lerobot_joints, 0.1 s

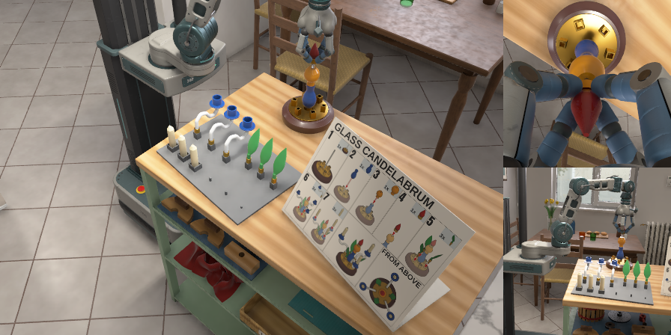R joints 5 -27 12 82 1 85 -149, 576 131 237, 0 0 -100, -99 15 0, 19, tips 0 -20 155, 19 0 155, 0 18 154, -19 0 155. Torso joints 587. Base. Camera 1267 -898 1042, -47 51 -72, 74 67 0
{"j1.pos": 4.8, "j2.pos": -27.5, "j3.pos": 12.5, "j4.pos": 82.2, "j5.pos": 0.6, "j6.pos": 85.5, "j7.pos": -149.3, "grip.pos": 12, "thumb_x.pos": 0.0, "thumb_y.pos": -19.7, "thumb_z.pos": 154.6, "index_x.pos": 18.8, "index_y.pos": 0.0, "index_z.pos": 154.9, "middle_x.pos": 0.0, "middle_y.pos": 17.8, "middle_z.pos": 154.4, "ring_x.pos": -18.6, "ring_y.pos": 0.0, "ring_z.pos": 154.9, "t1.pos": 586.7, "forward.pos": 0.0, "left.pos": 0.0, "turn_left.pos": 0.0}

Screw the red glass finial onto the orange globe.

{"j1.pos": 5.0, "j2.pos": -27.9, "j3.pos": 12.4, "j4.pos": 83.8, "j5.pos": 0.5, "j6.pos": 84.0, "j7.pos": -149.0, "grip.pos": 2, "thumb_x.pos": 0.0, "thumb_y.pos": 4.6, "thumb_z.pos": 139.9, "index_x.pos": -21.2, "index_y.pos": 0.0, "index_z.pos": 124.0, "middle_x.pos": 0.0, "middle_y.pos": -19.7, "middle_z.pos": 126.0, "ring_x.pos": 21.4, "ring_y.pos": 0.0, "ring_z.pos": 124.0, "t1.pos": 586.7, "forward.pos": 0.0, "left.pos": 0.0, "turn_left.pos": 0.0}
